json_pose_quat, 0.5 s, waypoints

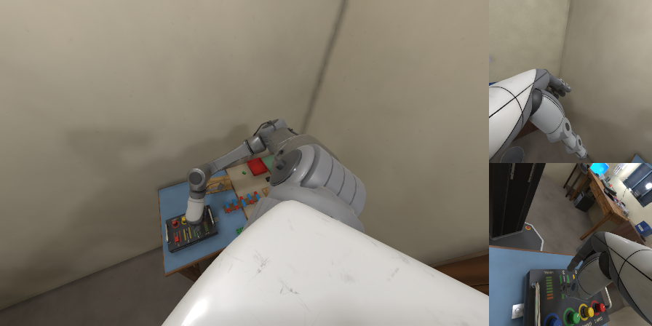R 412 -209 112, 6 -1 -100, -37 93 -3, 13, tips 15 30 134, 16 71 135, 7 47 80, -11 44 71. L 281 418 756, 50 -55 -67, -80 -59 -11, 104, tips 9 10 133, 25 -112 135, 7 -113 135, -11 -113 131. Base. Head -58 47. Camera 96 -65 822, 36 -57 -74, -84 -54 0
{"right": {"position": [0.412, -0.209, 0.112], "rotation": [0.027, -0.189, 0.982, -0.008], "gripper": 0.013, "thumb": [0.015, 0.030, 0.134], "index": [0.016, 0.071, 0.135], "middle": [0.007, 0.047, 0.080], "ring": [-0.011, 0.044, 0.071]}, "left": {"position": [0.281, 0.418, 0.756], "rotation": [0.137, 0.806, -0.429, 0.383], "gripper": 0.104, "thumb": [0.009, 0.010, 0.133], "index": [0.025, -0.112, 0.135], "middle": [0.007, -0.113, 0.135], "ring": [-0.011, -0.113, 0.131]}, "base": [0.000, 0.000, 0.000], "head": [-1.004, 0.828]}

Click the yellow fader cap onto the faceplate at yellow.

{"right": {"position": [0.345, -0.311, 0.111], "rotation": [0.050, 0.097, 0.994, -0.027]}, "left": {"position": [0.280, 0.417, 0.757], "rotation": [0.137, 0.807, -0.429, 0.383]}}
